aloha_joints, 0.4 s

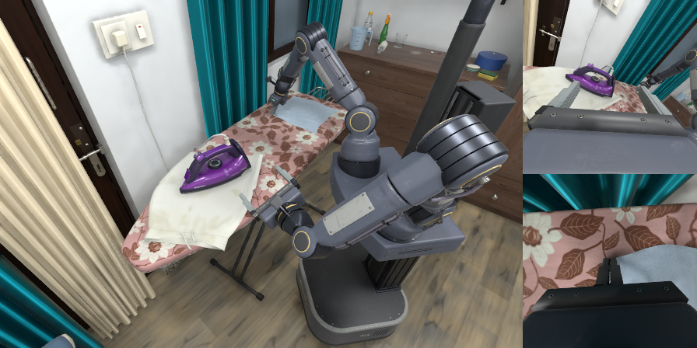R joints 32 35 -46 91 47 33 -57, 307 -658 865, 23 -21 -95, -68 -74 0, 2. L joints 14 25 -1 115 81 68 60, 475 101 1089, 36 -93 -7, -84 -36 41, 110. Torso joints 524. Camera 552 637 1615, -10 -73 -67, -99 14 0
[0.246, 0.444, -0.021, 2.005, 1.419, 1.190, 1.039, 1.00, 0.557, 0.618, -0.801, 1.596, 0.813, 0.578, -1.000, 0.02, 0.524]

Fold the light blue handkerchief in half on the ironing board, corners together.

[0.246, 0.443, -0.021, 2.006, 1.419, 1.190, 1.040, 1.00, 0.620, 0.596, -0.796, 1.551, 0.806, 0.653, -1.024, 0.03, 0.524]
